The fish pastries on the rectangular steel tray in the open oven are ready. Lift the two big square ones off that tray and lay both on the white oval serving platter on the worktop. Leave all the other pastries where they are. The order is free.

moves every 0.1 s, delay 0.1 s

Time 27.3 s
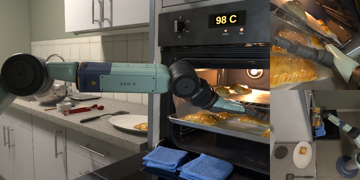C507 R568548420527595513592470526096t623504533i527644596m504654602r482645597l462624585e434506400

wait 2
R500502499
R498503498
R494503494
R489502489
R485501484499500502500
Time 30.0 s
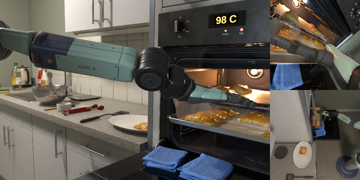C507 R551537403536592515589461524096t623504533i527643597m504653602r482645597l462624585e415485387

R505506505
R512513511500500499500
R520522518
R525528523500500498500
R527527527
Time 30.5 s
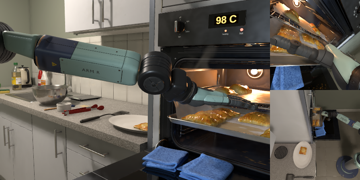C507 R555541406537592515589461525096t623504533i527643597m504653602r482645597l462624585e420489389

R528524528501500498500
R527516529
R527510527
R525504527
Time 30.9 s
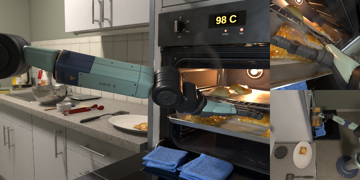C507 R564548415538591516588459524096t623504533i527643597m504653602r482645597l462624585e428497393

R524502525
R521501524
R518500521500500500500
R512499514499500503500
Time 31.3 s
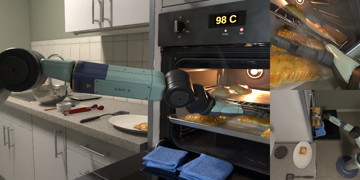C507 R571549422538591516588459524096t623503533i526642598m504653602r482645597l462624585e434505399

R506498509498499506500i501502497
R501498503497499508500i502503495
R499499501497499508500i503504495
Ri503503496
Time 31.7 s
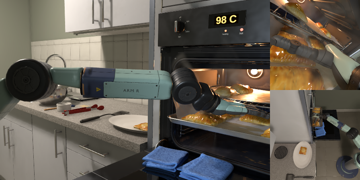C507 R573549425533593515590464525096t623503533i526644595m504654602r482645597l462624585e437511402

Ri504501498
Ri503499501
Ri503496504
Ri502494507
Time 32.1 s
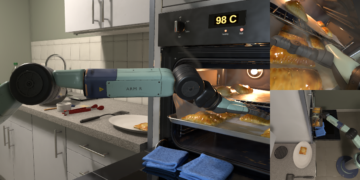C507 R573549425530594514591467526096t623503533i527645594m505655600r482645597l462624585e438512402

Ri502494507
Ri501495506
R498501500499500502500i501495506
R497501499499500503500i501494507
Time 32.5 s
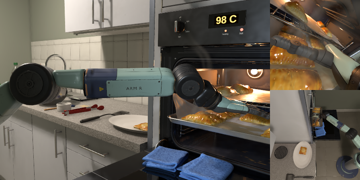C507 R573548425530594514591467525096t623503533i527644596m504654601r482645597l462624585e438512402

R495500497498499504500
R491501491i500493507
R486502486i500497503
R483503481499500503500i499499501
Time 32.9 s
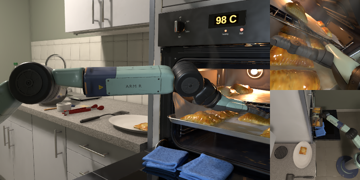C507 R571548423528595513591469526096t623503533i528643597m504653602r482645597l462624585e437510402

R481504480i499500500
R481503479
R481502479499500502500
R481502478499500502500
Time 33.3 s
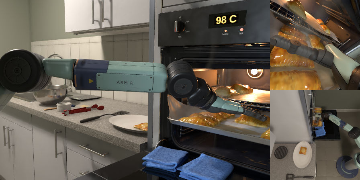C507 R565548417527596513592471526096t623503533i528645595m504654601r482645597l462624585e431502398

R481501479i499498502
R481499480500500502500
R481499480
R481500480
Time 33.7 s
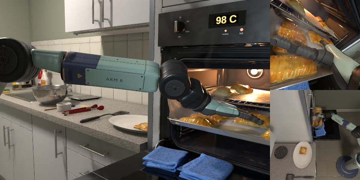C507 R559549411525596512592473526096t623503533i527643597m504653602r482645597l462624585e427496395

R482500481499500501500
R483500481499500501500
R485497485
R490491489501500499500
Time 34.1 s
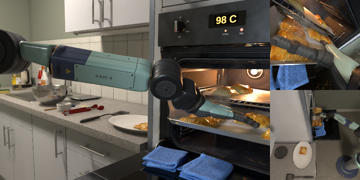C507 R554548405524596511593474527096t623503533i527643597m504653602r482645597l462624585e422491392

R495483495502500496500
R497475498503500492500
R497471498503501491500
R496473498502501491500
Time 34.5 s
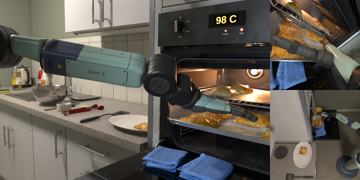C507 R552542403530594514591467526096t623503533i527643597m504653602r482645597l462624585e418488389

R496479499502500493500
hold
R499494499
R500498501500500499500
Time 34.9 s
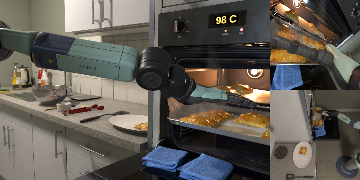C507 R552537403536592515589461525096t623503533i527643597m504653602r482645597l462624585e415485387

hold
hold
hold
R505507505
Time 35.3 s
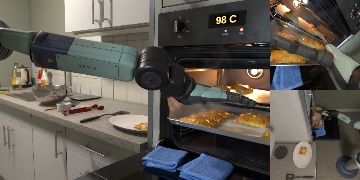C507 R552537403536592515589461525096t623503533i527643597m504653602r482645597l462624585e415485388

R510514510
R517523517500500499500
R522528522
R525528526501500499500
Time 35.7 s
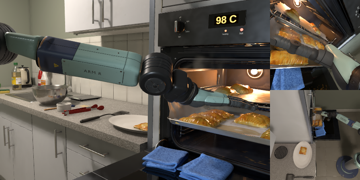C507 R556542407537592515588460525096t623503533i527643597m504653602r482645597l462624585e419489389

R526525527
R525517527501500499500
R525510526
R524504526
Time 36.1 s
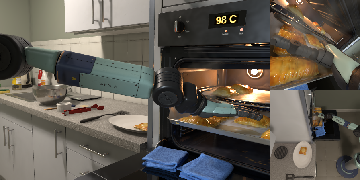C507 R564548416537591516588460525096t623503533i527643597m504653602r482645597l462624585e427496393

R523502525
R521501523
R518500521500500500500
R512499514499500503500
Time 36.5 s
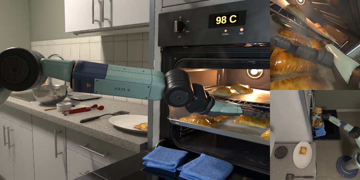C507 R571549423537591516588460525096t623503533i527643597m504653602r482645597l462624585e433504399

R505498507497500507500
R500498501497500509500
R498498500497500509500
R498499500498500507500
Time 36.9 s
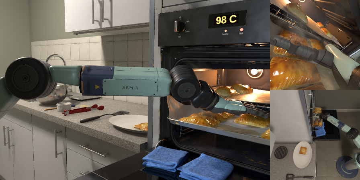C507 R572548424531594514591467526096t623503533i527644596m504655601r482645597l462624585e436509402

Ri500499501
Ri499498503
Ri499497504
Ri499496505
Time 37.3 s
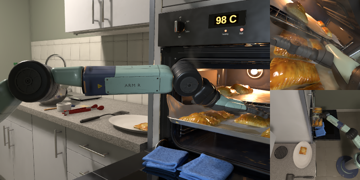C507 R571548424528595513592470526096t623503533i527644596m504655600r482645597l462624585e437510403

Ri500498503
R499503499i500499501
R496503496i500499500
R491502491499499502500i501502497
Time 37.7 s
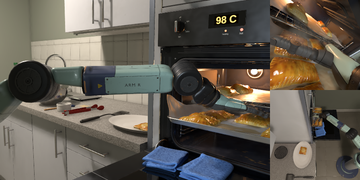C507 R571547424528595513592470526096t623503533i526644597m504655601r482645597l462624585e437510403

R488502487499500503500i501504495
R486501485
R489501489i500502497
R493500493i500500501
